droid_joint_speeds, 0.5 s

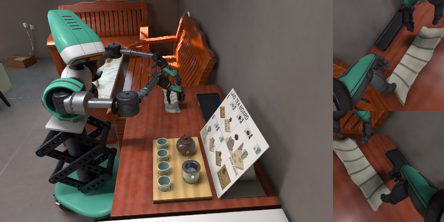R joints 104 15 -93 86 61 -61 54, 596 92 65, 1 2 -100, 90 43 1, 55, tips 15 12 125, 21 82 125, 4 82 125, -13 82 122, -27 84 109. L joints 98 71 -86 100 85 -51 4, 594 297 63, 1 0 -100, -90 43 -1, 54, tips 15 -12 124, 21 -82 126, 4 -82 126, -12 -82 122, -27 -84 109. Torso joints 152. Base. Camera 520 -1151 803, 2 84 -55, 100 -5 -4

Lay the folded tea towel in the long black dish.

[-0.04, 0.11, 0.07, -0.02, 0.46, 0.29, -0.97, 0.42, 0.000, 0.000, 0.000, 0.000, 0.000, 0.000, 0.000, 0.000, 0.000, 0.000, 0.000, 0.000, 0.000, 0.000, 0.000, 0.01, -0.05, 0.01, -0.21, 0.67, -0.16, -1.11, 0.43, 0.000, 0.000, 0.000, 0.000, 0.000, 0.000, 0.000, 0.000, 0.000, 0.000, 0.000, 0.000, 0.000, 0.000, 0.000, -0.001, 0.000, 0.000, 0.000]
